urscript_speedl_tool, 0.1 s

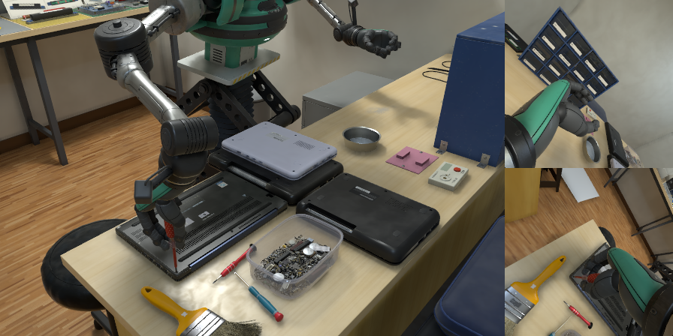R -146 497 597, 23 97 -1, -87 21 44, 10, tips 16 33 124, 24 59 125, 6 57 125, -10 44 56, -22 42 51. L 365 377 1314, -19 2 -98, -98 3 20, 42, tips 15 -18 124, 23 -75 126, 6 -75 125, -10 -40 66, -21 -39 60. Base. Camera 584, -1 51 86, 100 2 0

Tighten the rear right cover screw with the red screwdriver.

speedl(in_tool([0.005, 0.000, 0.001, 0.01, 0.10, 0.47]), a=5) # right
rq_move(253) # right
set_thumb([0.000, 0.000, 0.000]) # right
set_index([0.000, 0.000, 0.000]) # right
set_middle([0.000, 0.000, 0.000]) # right
set_ring([0.000, 0.000, 0.000]) # right
set_little([0.000, 0.000, 0.000]) # right
speedl(in_tool([0.000, 0.000, 0.000, 0.00, 0.00, 0.00]), a=5) # left
rq_move(143) # left
set_thumb([0.000, 0.000, 0.000]) # left
set_index([0.000, 0.000, 0.000]) # left
set_middle([0.000, 0.000, 0.000]) # left
set_ring([0.000, 0.000, 0.000]) # left
set_little([0.000, 0.000, 0.000]) # left
set_base([0.000, 0.000, 0.00])
